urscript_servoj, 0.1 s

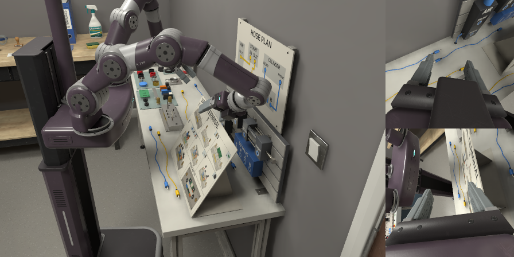R joints 12 45 13 63 -150 -102 -108, 454 -158 334, -51 60 -62, 84 20 -50, 74. L joints 58 38 1 125 -96 -47 20, 388 401 237, 67 -30 -68, -42 -91 -1, 68. Torso joints 814. Base. Camera 367 -1121 847, 2 86 -51, 100 -2 0
servoj([0.2036, 0.7913, 0.2227, 1.0982, -2.6180, -1.7815, -1.8796]) # right
rq_move(54) # right
servoj([1.0051, 0.6664, 0.0257, 2.1846, -1.6791, -0.8191, 0.3511]) # left
rq_move(71) # left
set_torso([0.814])
set_base([0.000, 0.000, 0.0000])

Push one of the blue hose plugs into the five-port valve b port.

servoj([0.1630, 0.9164, 0.1643, 0.9585, -2.5680, -1.8099, -1.8017]) # right
rq_move(65) # right
servoj([0.9426, 0.7194, 0.0386, 2.1457, -1.7682, -0.8444, 0.3097]) # left
rq_move(120) # left
set_base([0.000, 0.000, 0.0002])
